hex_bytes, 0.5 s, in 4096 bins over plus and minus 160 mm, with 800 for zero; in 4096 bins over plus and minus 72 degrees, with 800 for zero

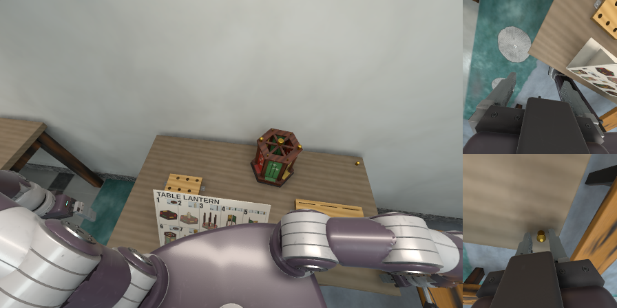R 610 900 38, 1 100 0, 97 -1 26, 36. L -481 610 174, 1 100 -1, 98 0 21, 94. Base. Camera 922, 0 83 56, 100 0 0

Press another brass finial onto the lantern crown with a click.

8667CF784800800800FFF800800800800800800000800800800
